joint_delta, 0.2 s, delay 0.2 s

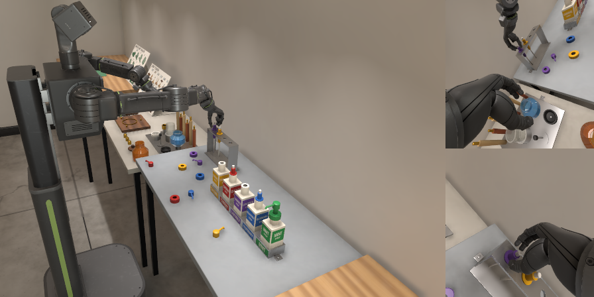R joints 87 1 -105 53 66 -51 56, 671 47 169, 0 0 -100, 98 17 0, 27, tips 13 20 105, 20 60 105, 5 59 106, -8 34 55, -18 33 50. L joints 83 81 -93 125 71 -47 20, 454 269 203, 0 0 -100, -87 50 0, 45, tips 12 -11 104, 20 -68 105, 5 -68 106, -8 -34 55, -18 -33 50. Torso joints 754. Base. Camera -51 -1329 829, 44 78 -45, 88 -47 4

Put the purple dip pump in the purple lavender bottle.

R492497495497486505514485t500507500i500492500m500491500l501500499 L500500500500500500500501t500500500i500501500m500500500r500500500l500500500 B500500500
